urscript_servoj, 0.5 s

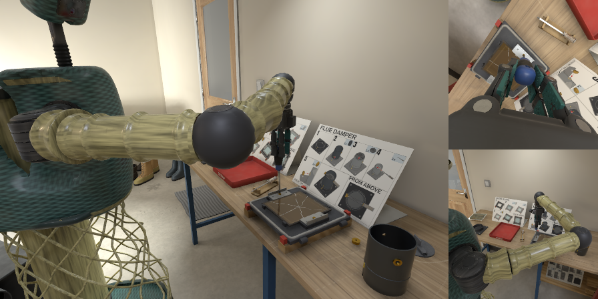R joints 93 30 93 97 -87 -95 -73, 758 -27 247, 0 0 -100, 65 76 0, 31. Torso joints 662. Base. Camera 522 -894 568, 3 94 -33, 100 -5 -6
servoj([1.6272, 0.5274, 1.6266, 1.6906, -1.5117, -1.6501, -1.2731])
rq_move(184)
set_torso([0.662])
set_base([0.000, 0.000, 0.0000])

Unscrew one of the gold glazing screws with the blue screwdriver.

servoj([1.6104, 0.5219, 1.6482, 1.6842, -1.5243, -1.6675, -2.3289])
rq_move(205)
set_torso([0.661])
set_base([0.000, 0.000, -0.0004])
